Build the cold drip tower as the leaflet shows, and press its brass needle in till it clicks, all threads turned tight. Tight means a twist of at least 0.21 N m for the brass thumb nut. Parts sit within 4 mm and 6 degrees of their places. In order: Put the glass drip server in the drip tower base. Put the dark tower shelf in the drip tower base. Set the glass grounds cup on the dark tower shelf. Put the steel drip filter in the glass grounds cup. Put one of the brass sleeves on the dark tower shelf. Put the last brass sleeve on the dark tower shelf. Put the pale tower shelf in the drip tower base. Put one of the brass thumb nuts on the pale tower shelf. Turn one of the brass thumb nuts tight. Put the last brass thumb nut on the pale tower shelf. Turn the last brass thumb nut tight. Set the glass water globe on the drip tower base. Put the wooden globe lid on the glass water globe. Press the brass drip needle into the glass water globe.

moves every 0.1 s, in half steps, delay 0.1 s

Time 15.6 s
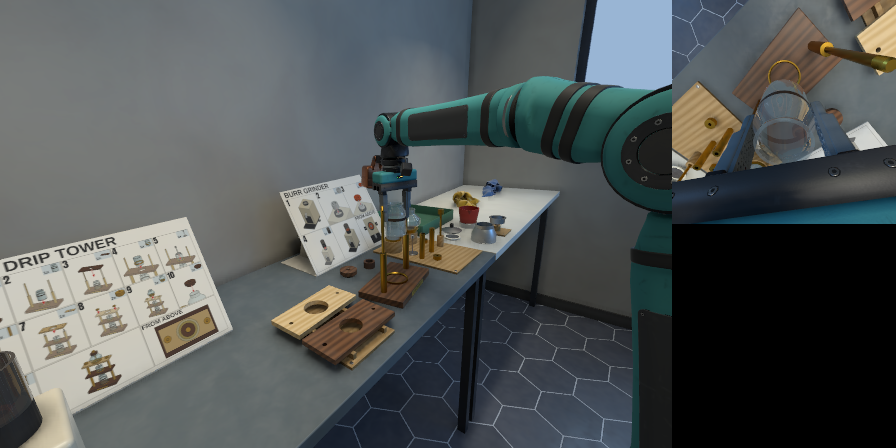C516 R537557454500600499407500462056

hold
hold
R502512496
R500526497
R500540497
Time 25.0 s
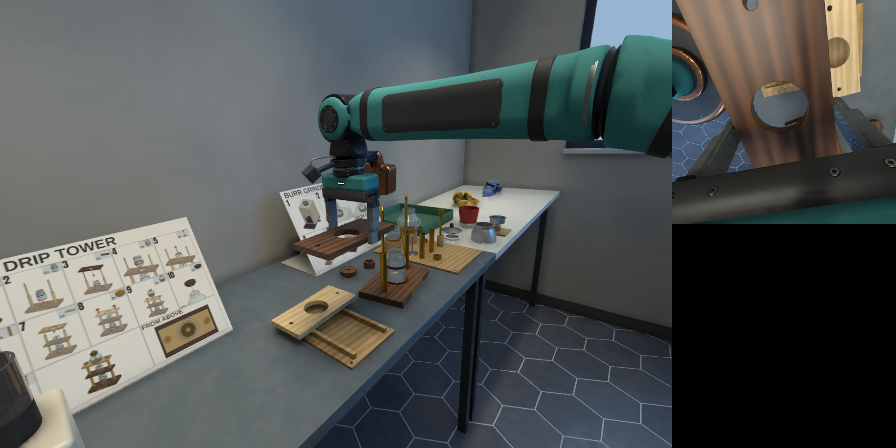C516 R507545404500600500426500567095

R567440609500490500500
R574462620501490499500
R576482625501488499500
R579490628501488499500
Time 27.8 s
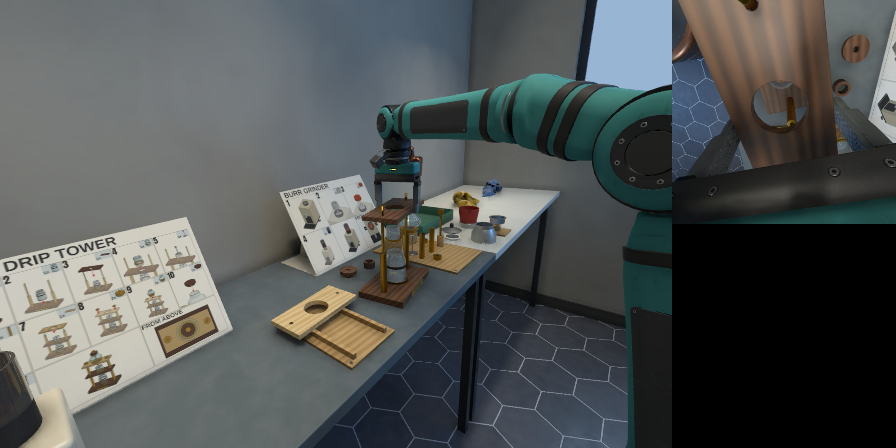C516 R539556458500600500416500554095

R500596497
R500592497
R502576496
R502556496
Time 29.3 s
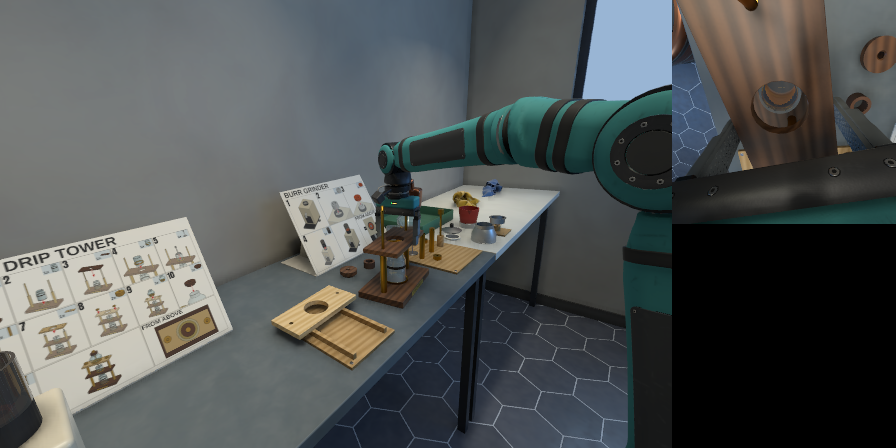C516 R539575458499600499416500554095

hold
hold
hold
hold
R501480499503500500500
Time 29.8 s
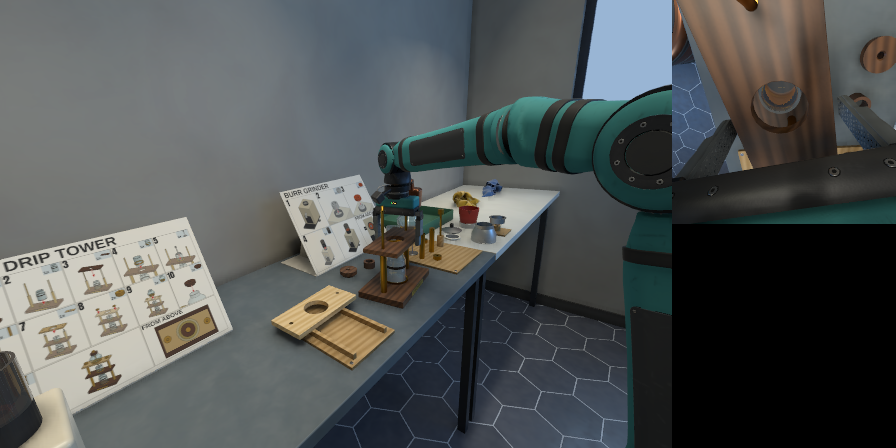C516 R539575458499600498416500554110

R501456499504500499500
R500420497
R500390497501500499500
R504382502500498500500
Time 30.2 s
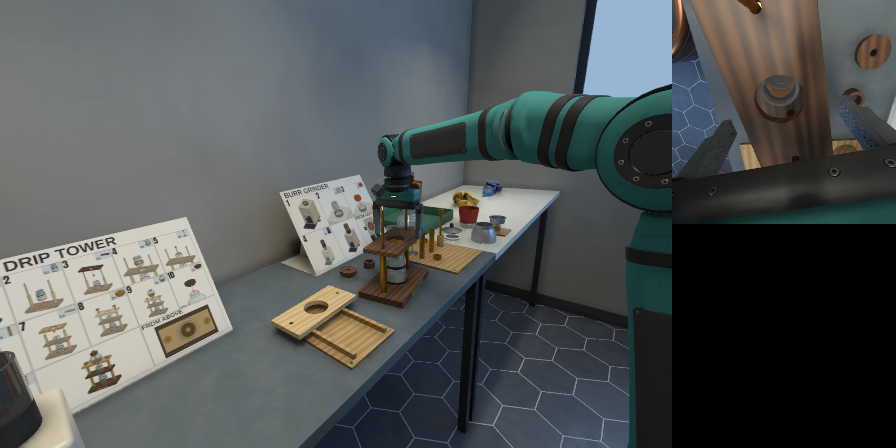C516 R539566458500600500416500554110

R509388510500496500466
R524426535500486500500
R540468561500478500500
R551510589499468499500
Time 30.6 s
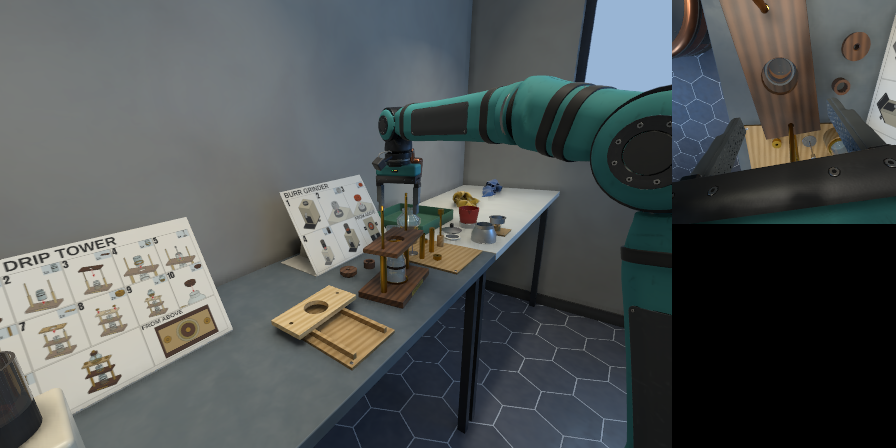C516 R542552462500600500413500549076

R557536607500462500500
R551546618500458500500
R544552622500458500500
R530554625501456499500
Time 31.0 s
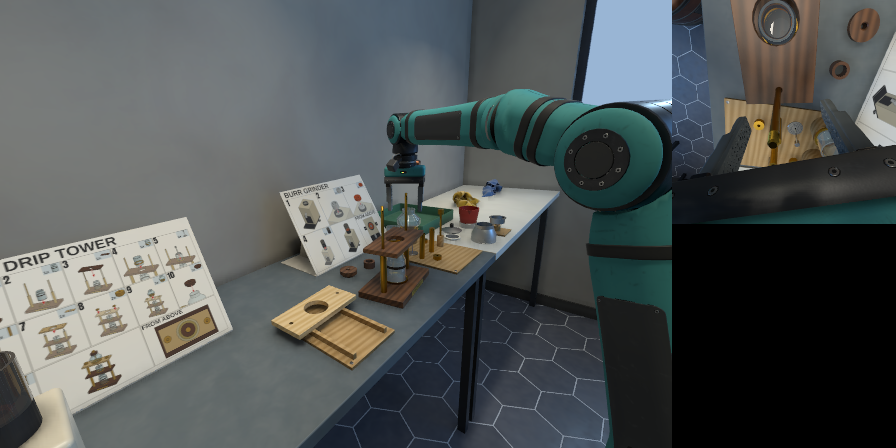C516 R549557477500600500406500533076

R517556628501456499500
R501554629501456499500
R490554631501458501500
R480550624501460501500
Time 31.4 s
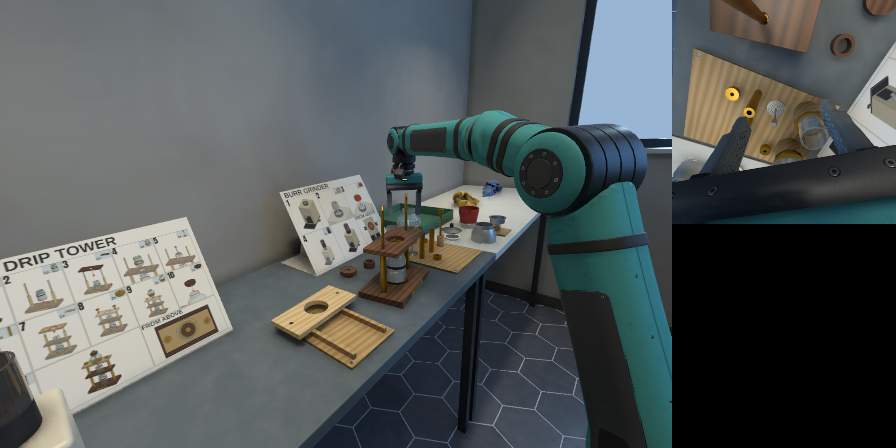C516 R551567500500600499400500508076

R473546613501464501500
R473538592501470499500
R476528568501478499500
R484516542501486499500
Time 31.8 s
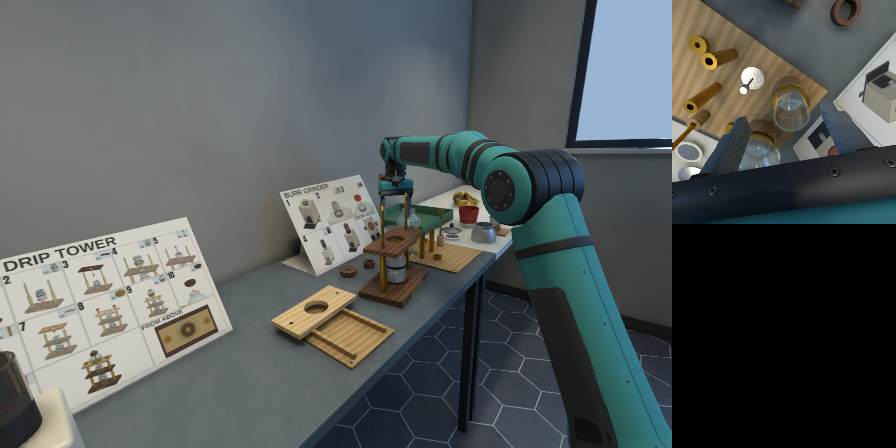C516 R547574516500600500400500490076

R492506521
hold
hold
hold
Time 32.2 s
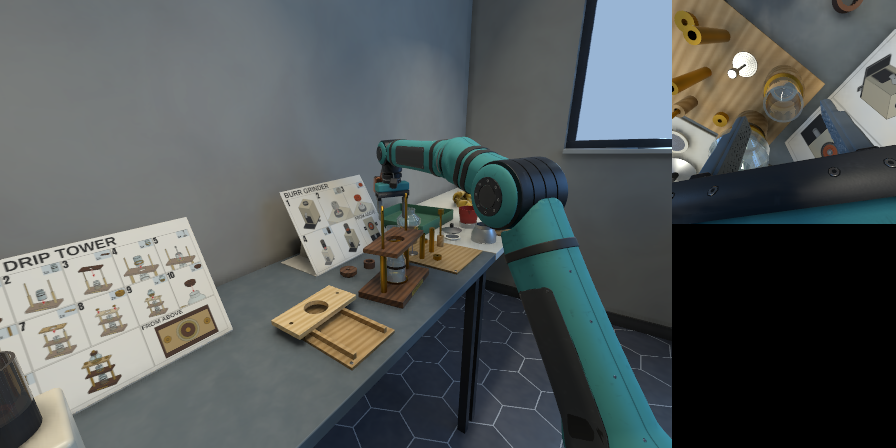C516 R546575519501600500401501487076

hold
R501520499
R501542499
R501562499
R501564499
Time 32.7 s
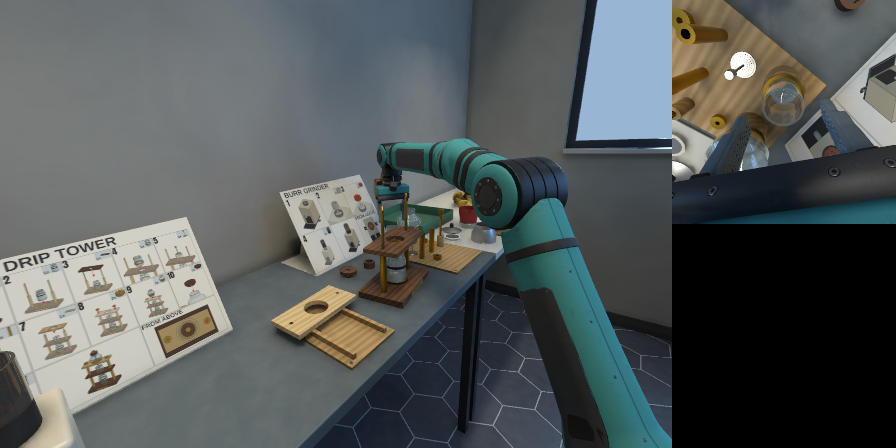C516 R546580519501600500401501487076

R502556496
R502544496
R502528496
hold
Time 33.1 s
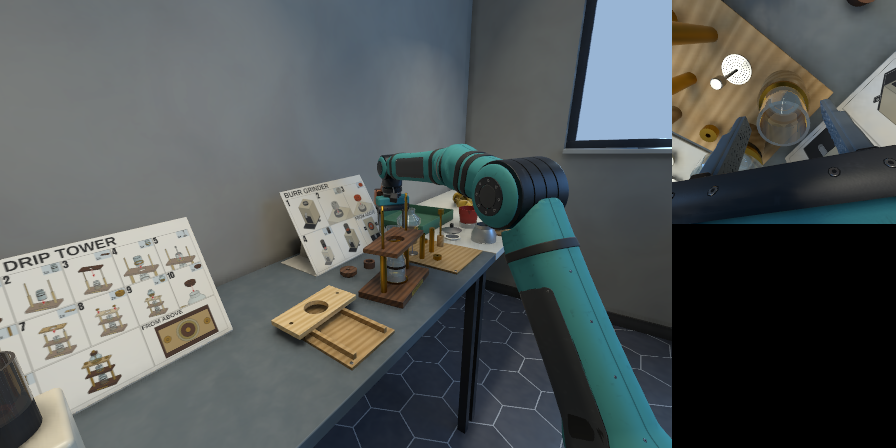C516 R546588519501600500401501487076

hold
R500498497501500501464
hold
hold
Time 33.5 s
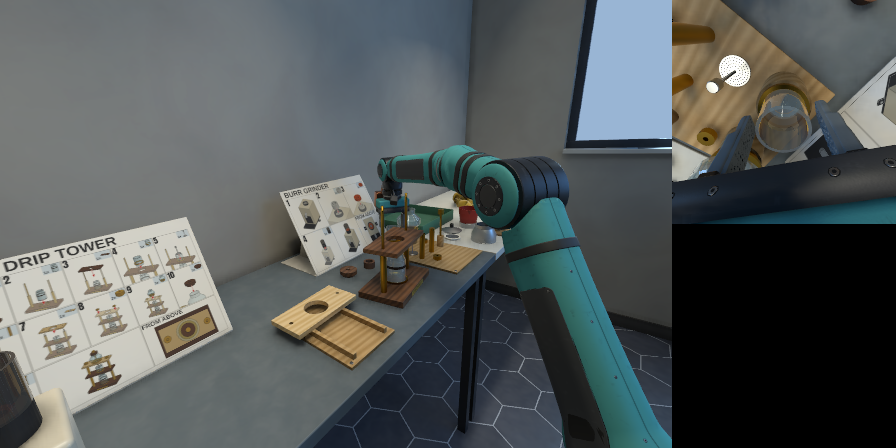C516 R547589519500600500401500487049

hold
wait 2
R501470499
R501440499
R501398499
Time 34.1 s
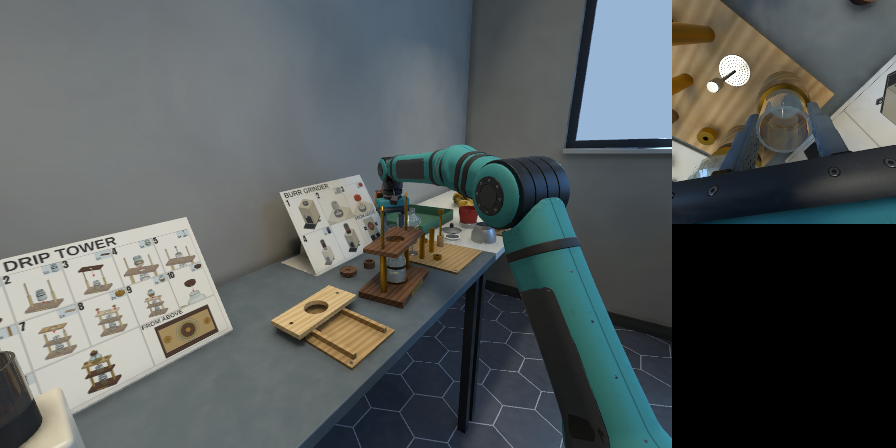C516 R547587519500600500401500487049

R499368496
R495352486500496500500
R489348473499492499500
R478358447499486499500
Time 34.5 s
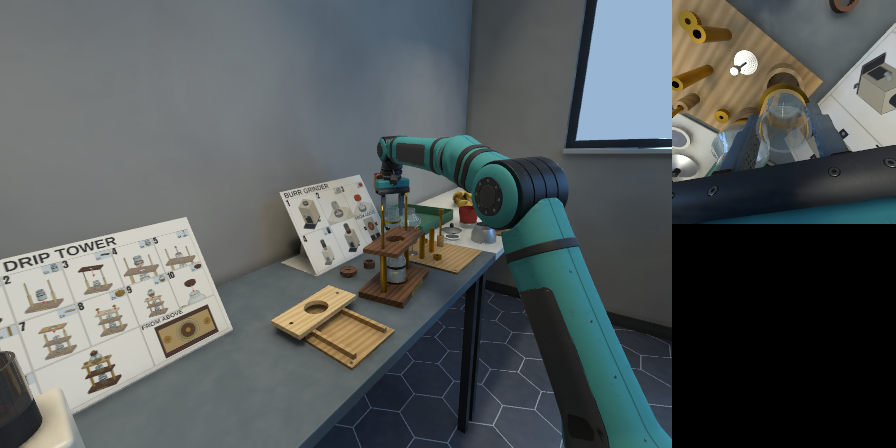C516 R546566518500600501401500486049

R467368422500480500500
R462378402500476500500
R463382391500474500500
R467384387499472501500
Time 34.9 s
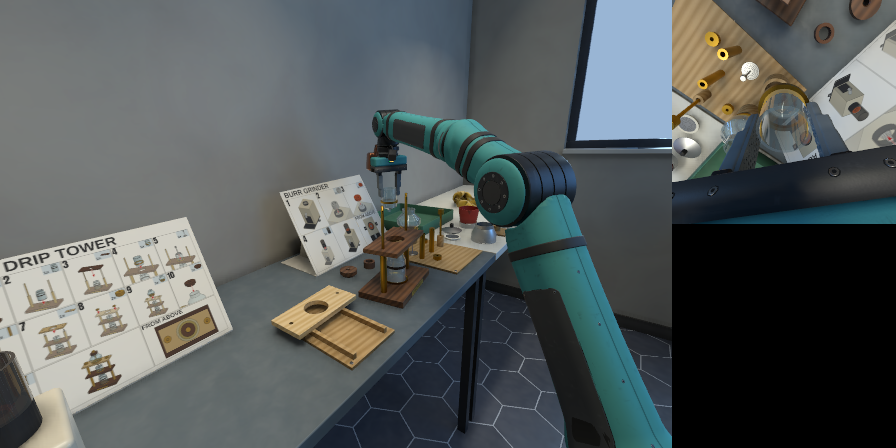C516 R541547505500600501403501474049

R474386386499472501500
R478386384499470501500
R480390383500470500500
R485406376500470500500
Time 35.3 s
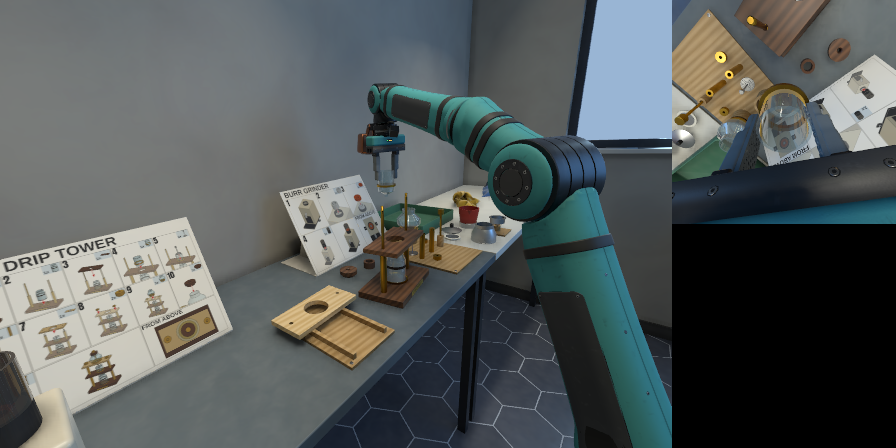C516 R537530488500600500408500460049

R488432371500468500500
R496488377500470500500
R504544388500474500500
R507592404499478501500
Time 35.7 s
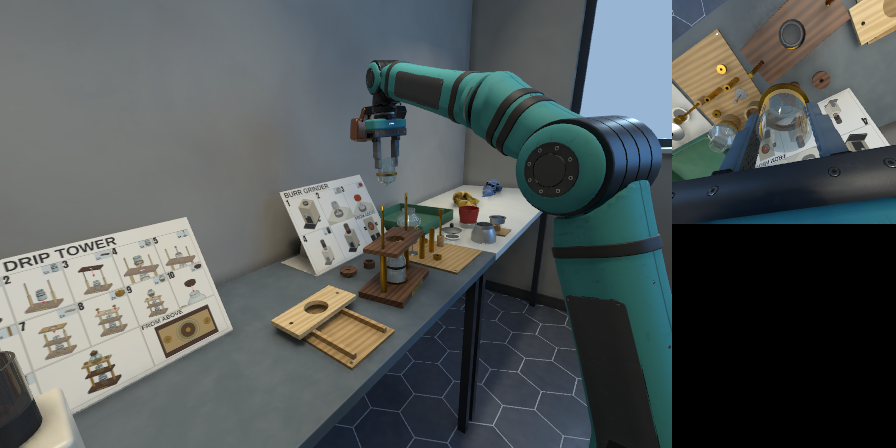C516 R535525470500600501416501446049

R511616414499480501500
R512616424500482500500
R512604435500486500500
R508582452500490500500
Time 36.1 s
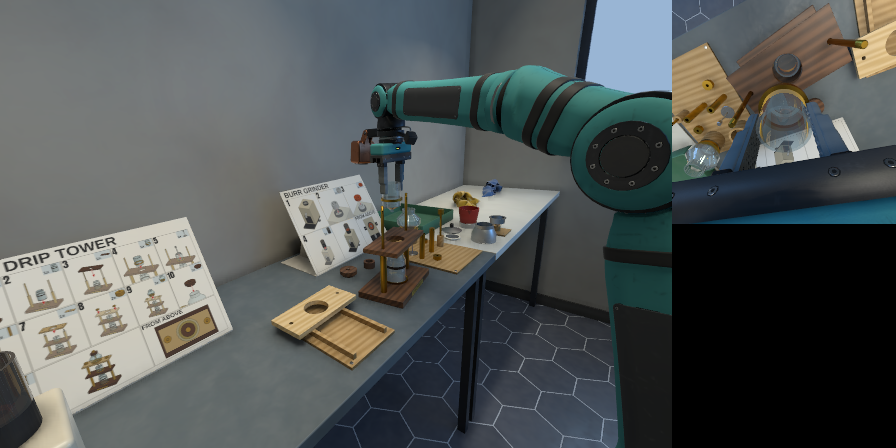C516 R537543458500600500422500437049

R506562471
R504538483
hold
hold
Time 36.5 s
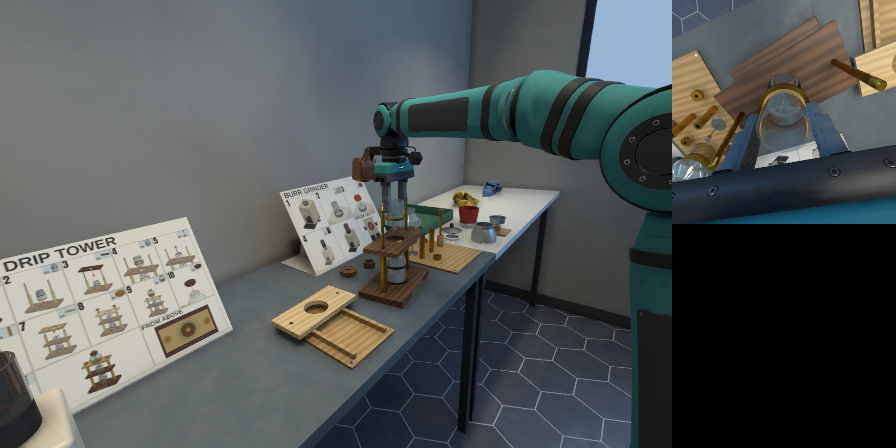C516 R537551455500600500423500436049

hold
hold
R500510497
R500522497
R500532497
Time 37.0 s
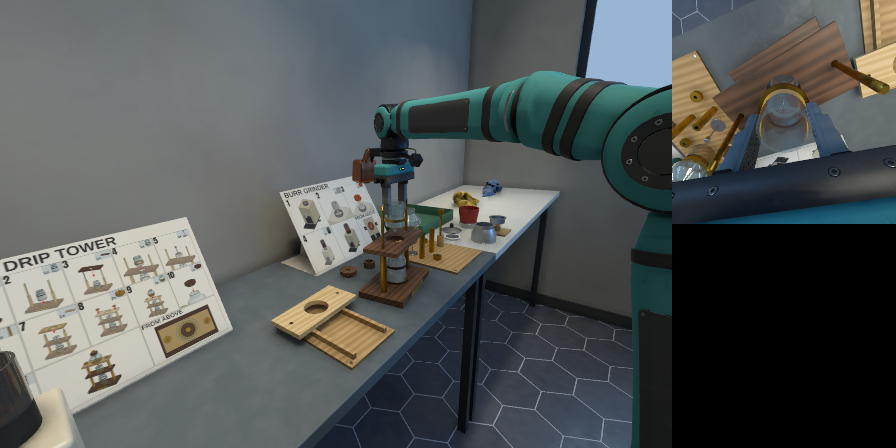C516 R537552455500600500423500436049

R500534497
R502532496
R502532496
R501532499
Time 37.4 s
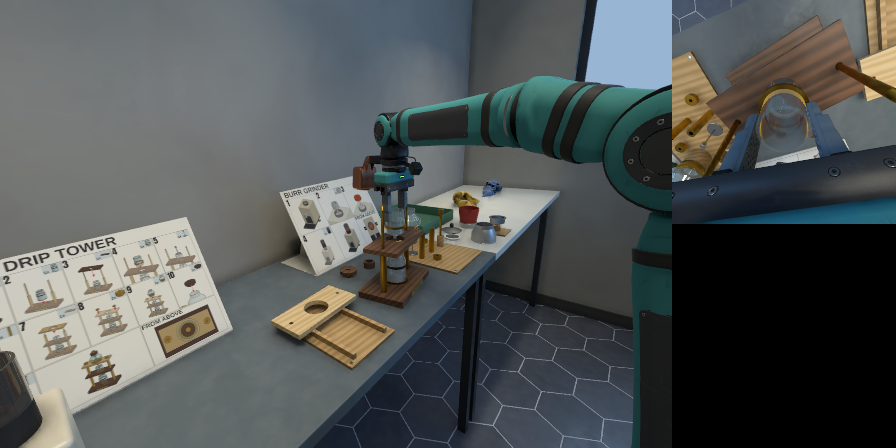C516 R537558455500600500423500436049

R501532499
R501532499
R500530497
hold
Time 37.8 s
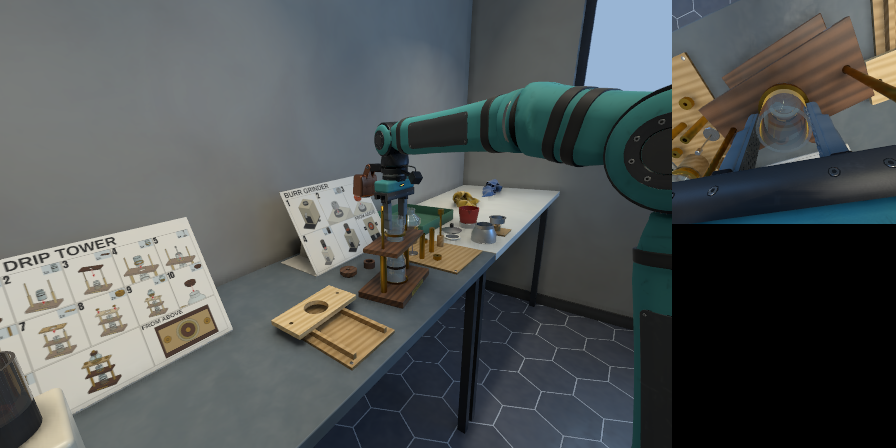C516 R537563455500600500423500436049

R500512497
R500502497
hold
hold
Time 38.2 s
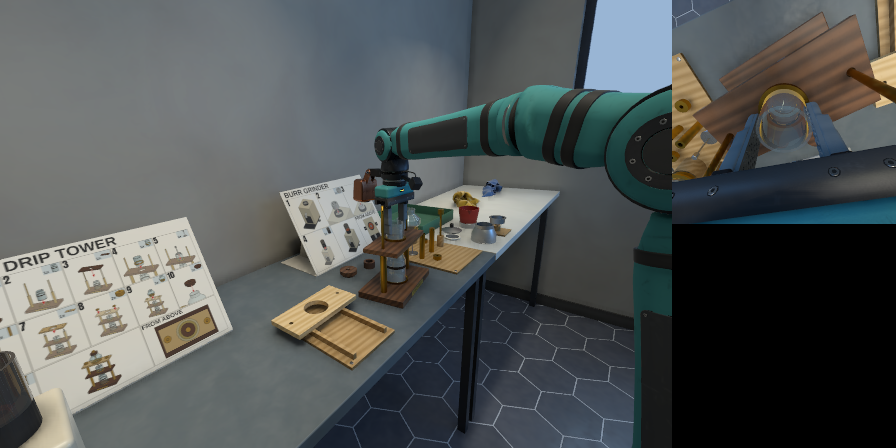C516 R537566455500600500423500436049

R500500497500498500519
hold
hold
hold
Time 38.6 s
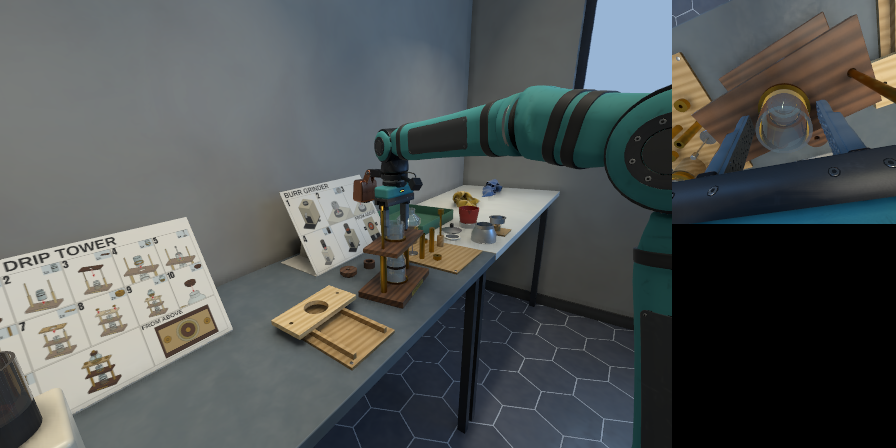C516 R537566455500600500424500435068

R500484497
R500460497
R500428497
R500394497
R503374503
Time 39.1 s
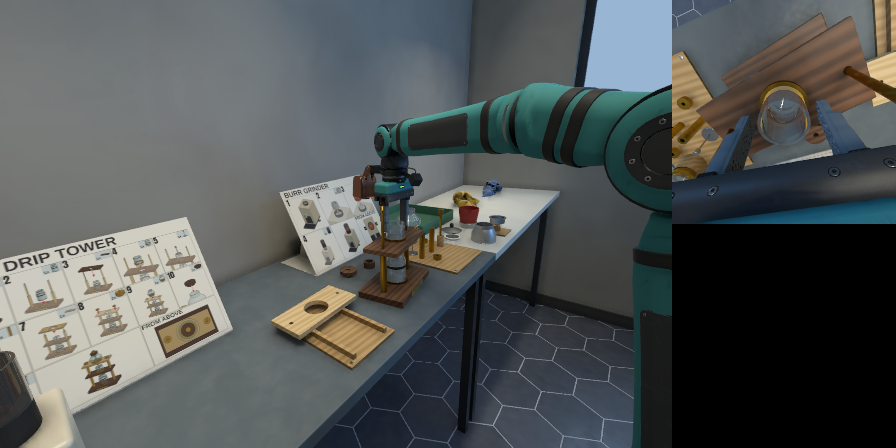C516 R537560455500600500424500435068

R504366516
R507382540500496500468
R512414570500494500500
R519454599500490500500
